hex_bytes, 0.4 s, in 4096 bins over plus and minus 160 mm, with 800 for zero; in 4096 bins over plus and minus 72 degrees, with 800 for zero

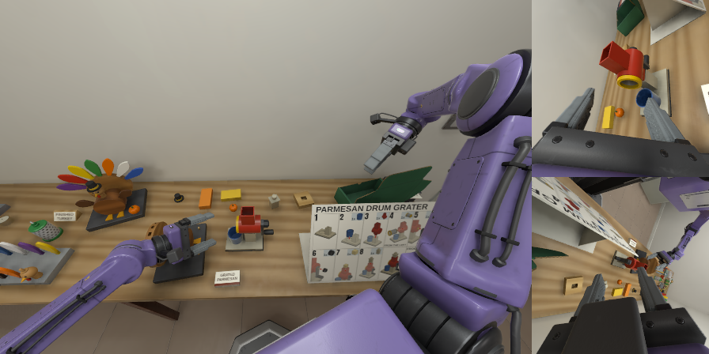R 311 351 394, -60 68 -42, -48 -72 -50, 54. L -175 509 276, 69 39 60, 2 83 -56, 80. Base. Camera 1547, 0 71 71, 100 0 0

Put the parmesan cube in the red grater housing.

B2777A45C9B785577F6CF80080080080080080026E800800800
